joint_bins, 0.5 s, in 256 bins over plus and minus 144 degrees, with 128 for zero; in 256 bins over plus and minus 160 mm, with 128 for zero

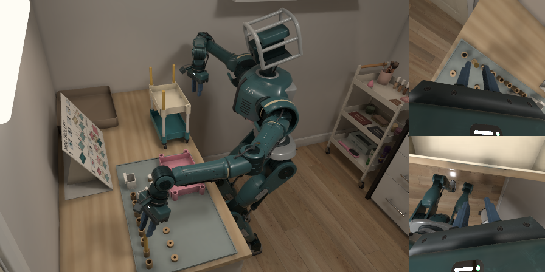R joints 107 58 -82 134 -69 99 49, 302 -197 223, 1 0 -100, 48 -88 0, 34. L joints 98 54 -99 48 -92 73 26, 605 549 153, 29 15 -94, 50 -86 2, 28. Torso joints 344. Base. Camera 604 1200 1049, -20 -76 -61, -98 20 7

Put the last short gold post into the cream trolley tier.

128 128 128 128 128 128 128 79 127 128 128 128 128 127 128 58 128 128 128 128
